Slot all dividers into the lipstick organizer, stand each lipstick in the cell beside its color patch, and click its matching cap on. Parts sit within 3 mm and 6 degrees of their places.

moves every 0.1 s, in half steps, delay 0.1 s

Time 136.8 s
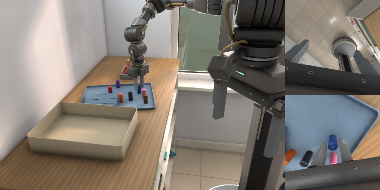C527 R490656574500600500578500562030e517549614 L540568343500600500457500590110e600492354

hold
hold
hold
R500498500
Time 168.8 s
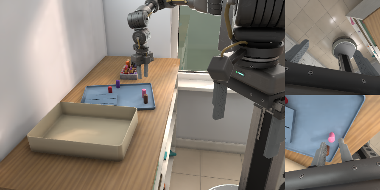C527 R497639563500600501578500562030e517547614 L540568343500600500457500590110e600492354

R502518495
hold
R501502502
hold
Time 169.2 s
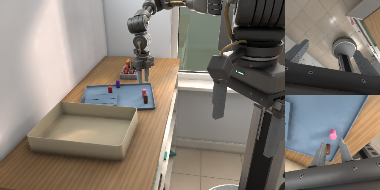C527 R497642561500600500578500562030e516548613 L540568343500600500457500590110e600492354

R500500500
hold
hold
R502498499
hold
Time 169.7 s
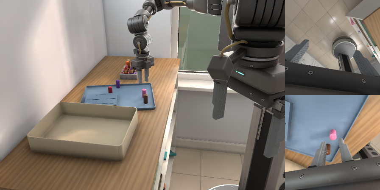C527 R497642561500600500578500562030e516548613 L540568343500600500457500590110e600492354

hold
hold
R502522499
R502548499
R501564502
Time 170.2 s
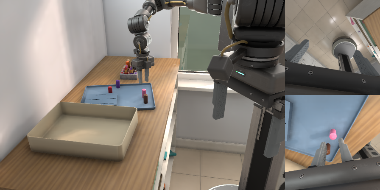C527 R497644561500600500578500562030e515549612 L540568343500600500457500590110e600492354

R500562500
R500546500
R502530499
R500514500
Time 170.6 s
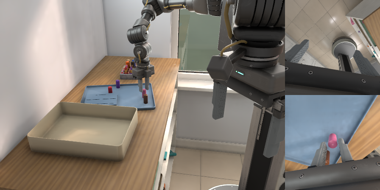C527 R497655561500600500578500562030e513553610 L539568343500600500457500590110e600492354

hold
hold
hold
R500500500500500500470
hold
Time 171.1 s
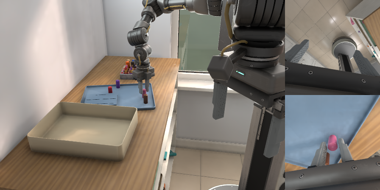C527 R497656561500600500578500562030e513554610 L540568343500600500457500590110e600492354

hold
hold
R502492499
R502480499
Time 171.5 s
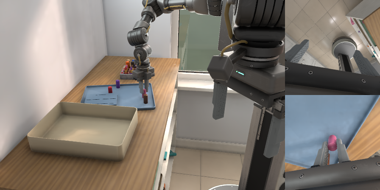C527 R497656561500600500578500562021e513554610 L540568343500600500457500590110e600492354

R500458500
R500434500
R500412500
R501398502
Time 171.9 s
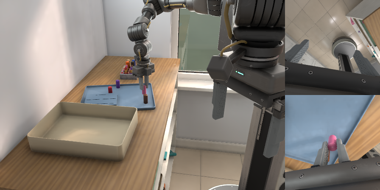C527 R497647561499600500578500562021e516549612 L539568343500600500457500590110e600492354

R494406523
R482434558
R471464590
R464484604
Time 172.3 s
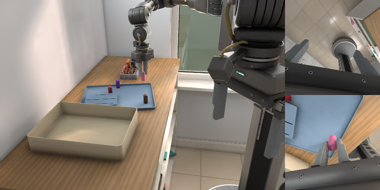C527 R495631568500600500578500562021e524544620 L540568343500600500457500590110e600492354

R463496610
R464500609
R463500607
R464498604
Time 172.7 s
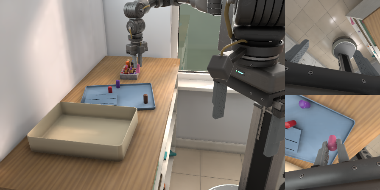C527 R488629589500600500578500562021e533544626 L540568343500600500457500590110e600492354

R464500604
R463500607
R463500607
R463500607
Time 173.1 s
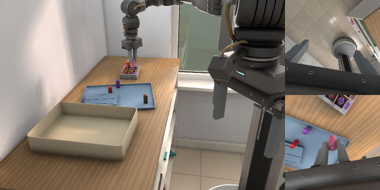C527 R481629610500600500578500562021e535543627 L540568343500600500457500590110e600492354

R463502607
R463508605
R469514591
R475524568
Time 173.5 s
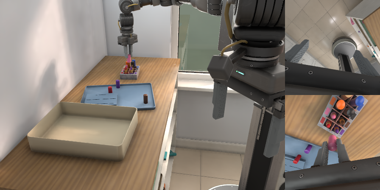C527 R474630631500600499578500562021e530545624 L540568343500600500457500590110e600492354

R484526539
R492524515
R499516503e495500498
R501506497500500500500e497494499
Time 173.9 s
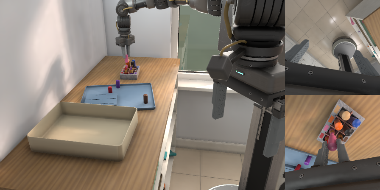C527 R471635638500600500578500562021e526546621 L539568343500600500457500590110e600492354

R499500498
hold
hold
R500516500
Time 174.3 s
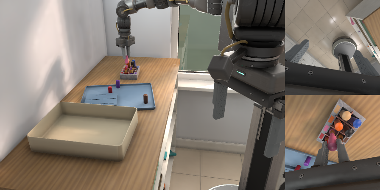C527 R471636638500600500578500562021e525546621 L540568343500600500457500590110e600492354

R500530500
R500542500
R498542501
R498540501
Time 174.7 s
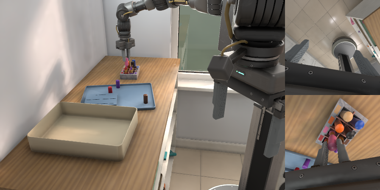C527 R471642638500600500578500562021e523548619 L540568343500600500457500590110e600492354

R500534500
R502528499
R502526499
R500522500
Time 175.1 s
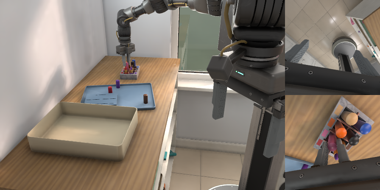C527 R471648638500600500578500562021e522550618 L539568343500600500457500590110e600492354

R500524500
hold
hold
R499506503
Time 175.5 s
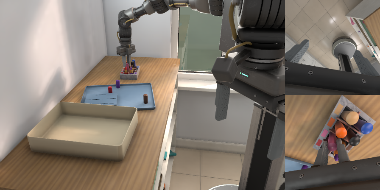C527 R471648638499600501579500562021e522551618 L540568342500600500457499590110e600492354

R499490503
R499488503
R500488500
hold
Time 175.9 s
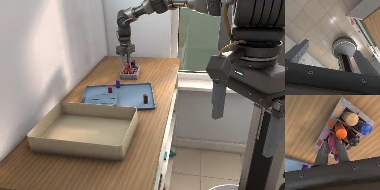C527 R470648639500600500578500562021e523550618 L539568344500600500457500590110e600492354

hold
hold
hold
hold
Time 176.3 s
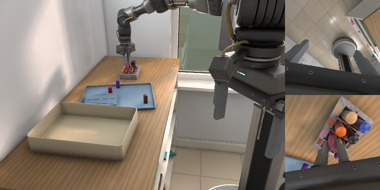C527 R471647638500600500578500562021e523550618 L540568343500600500457500590110e600492354

hold
R504506498
R503510496
R503510496
